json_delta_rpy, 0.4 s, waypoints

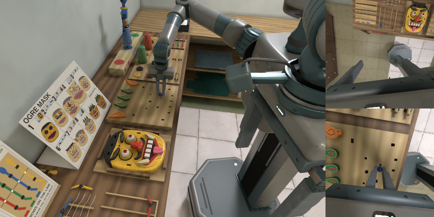R 460 -322 39, 1 0 -100, -97 26 -1, 19. L 376 434 469, 0 0 -100, 0 -100 0, 128. Base. Camera 564 604 795, -9 -73 -68, -99 11 2

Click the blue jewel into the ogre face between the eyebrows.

{"right": {"position": {"x": 65.0, "y": 93.7, "z": 47.7}, "rotation": {"roll": -0.1, "pitch": 0.1, "yaw": 0.0}, "grip": 0.00}, "left": {"position": {"x": 0.7, "y": 1.0, "z": -0.5}, "rotation": {"roll": -0.1, "pitch": 0.1, "yaw": 0.0}}, "base": {"forward": -0.1, "left": -0.1, "turn_left": 0.0}}
